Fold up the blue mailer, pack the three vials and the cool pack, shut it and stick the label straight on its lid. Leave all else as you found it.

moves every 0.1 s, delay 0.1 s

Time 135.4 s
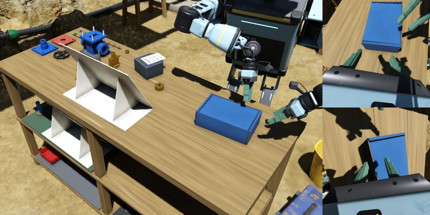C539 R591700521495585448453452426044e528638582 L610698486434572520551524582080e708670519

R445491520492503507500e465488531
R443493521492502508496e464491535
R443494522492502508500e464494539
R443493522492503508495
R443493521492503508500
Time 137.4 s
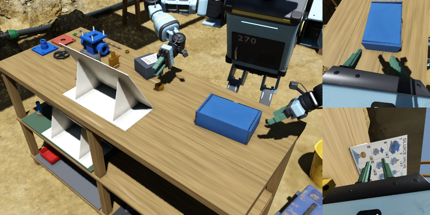C539 R492690558448526419486403478030e488652668 L610698486434572520551524582080e709670519

B485508476
B475515459
B466520445
B461523437
B459525434
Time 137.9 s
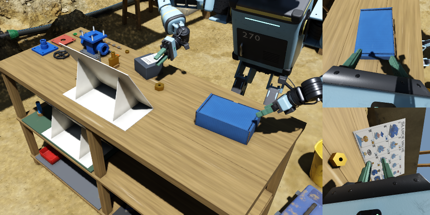C539 R494690585437526427483403480030e502652690 L601698498437572529562524575080e704670517

B461524436
B465521442
B472517453
B481511469
B491505486
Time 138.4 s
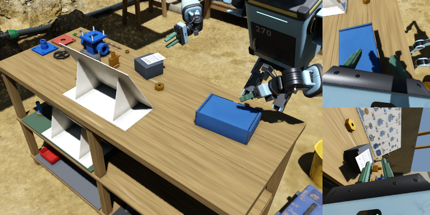C539 R506690627423526442479403485030e537652730 L592698519444572542576525560080e696670515

hold
R497502499500500500500
hold
hold
hold
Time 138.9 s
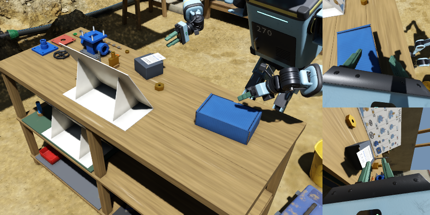C539 R506690629422526443479403485030e542652733 L591698520445572542577524559080e695670515

hold
hold
R500518499
R500534498
R496535495500499500500
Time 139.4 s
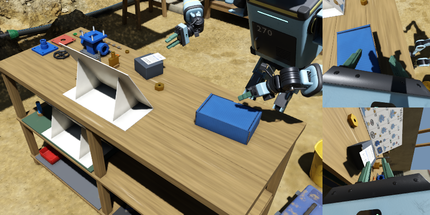C539 R506696629422526443479403485030e541653732 L591698520445572542577524559080e695670515

R491526492500499500497
R488517490
R485510488e492499484
R483506488e493498484
R484505488e494499486
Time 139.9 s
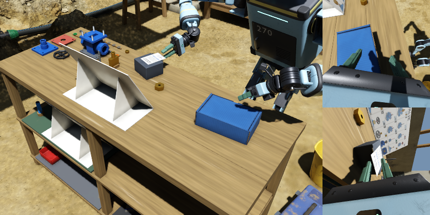C539 R500706624422525442480403485027e537656724 L591698520445572542577524559080e695670515

R490504493
hold
hold
R500500500500500500473
R500500500
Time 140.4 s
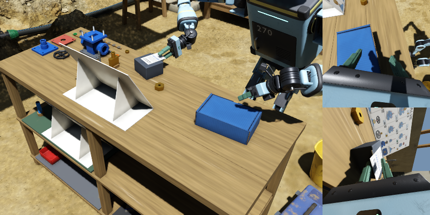C539 R496708621422526442479403485027e535656720 L591698520445572542577524559080e695670515

hold
hold
hold
hold
R501485501 L503502490498495494503
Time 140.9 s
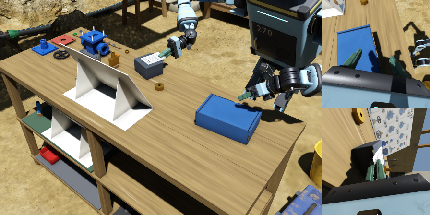C539 R496708621423526442479403485005e535656720 L591698520445572542577524559080e695670515

R503471502 L505504480496490488506
R506457501 L506503476495488486500
R510450497 L507504477496488486504
R519459481499498502500e496485492 L508504477496488486500
R527472464498496503500e488488471 L508505476495488486503
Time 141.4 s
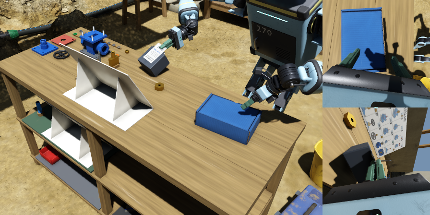C539 R499692620423528443478404484000e537652725 L593700510456585529569512571090e691665515

R534492455500495501500e484493456 L507506475495488485500
R535499449499495501500e484496447 L505504476495489486500
R537502448499494500500e488498442 L505508479496489487500
R538499448500494500500e493499441 L505507481496490489500
R539500449501494500500e497500442 L504508489498495492500
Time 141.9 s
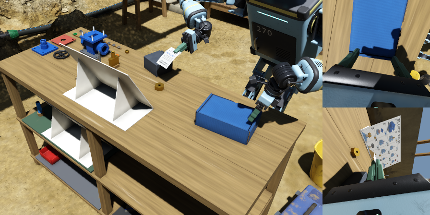C539 R518688594429526435481403483000e530647700 L597703497475596514554501584093e683660515

R538499449500495500500e501498442 L501501496499498498503
R537500449500495500500e506500442
R538499449500494500500e510502445
R538498449500494500500e514502447
R537500449500494500500e517503449
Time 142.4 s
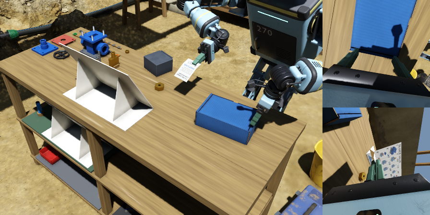C539 R539687566436526428483403481000e533648669 L598704495479597512551500586096e681659515

R537499449500494500500e520503452
R538499449500494500500e524504453
R538498449500494500500e527504455
R538499449500494500500e529505458
R537499449500494500500e532505460
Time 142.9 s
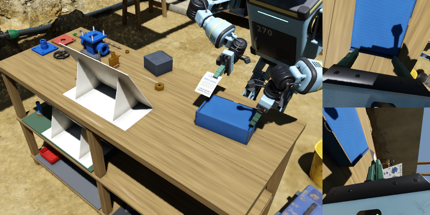C539 R560687538444526422485403479000e545650642 L598704495479597512551500586096e681659515

R536500450499495500500e534506463
R532509457500495500500e533511468
R525517467500496500500e528515476
R513511482
R503505495
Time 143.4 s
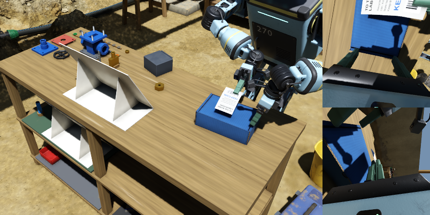C539 R578691515450526417487403478000e563655623 L598704495479597512551500586096e681659515

hold
hold
hold
R500500500
L500501500
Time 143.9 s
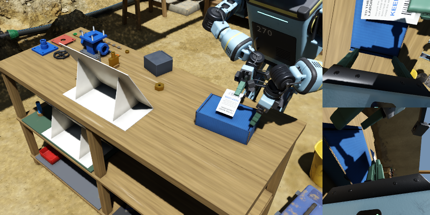C539 R578691515450526417487403478000e564656622 L598704495479597512551500586096e681659515

hold
hold
hold
R499508502 L499505501500501500500
R498515504 L498510503
R499518504 L498513502
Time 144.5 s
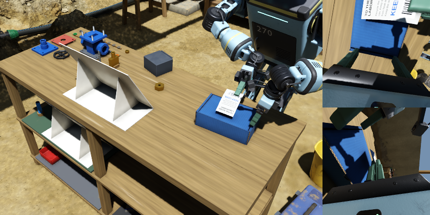C539 R577692515450526417487403478000e564657622 L598705496479597512551500586096e681660515

R500517503 L499511501
R501517503 L501508500
R502517503
R502514503e503506498
R502512503500500500510
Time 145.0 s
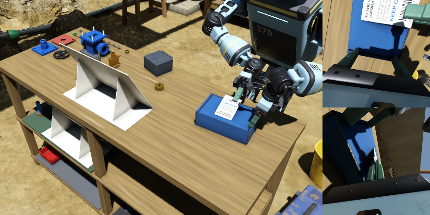C539 R578702518450526417487403478000e564663623 L597708496478597512551501586096e681661516

R501507501500500500507
hold
hold
R500500499500500500505
hold
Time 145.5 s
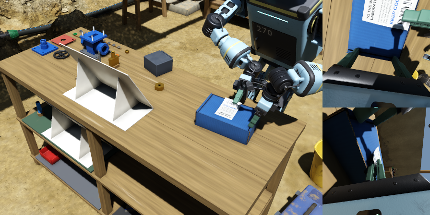C539 R578705519450526417487403478004e565664623 L597708496478597512551501586096e681661516

hold
hold
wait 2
R500501498
hold
hold
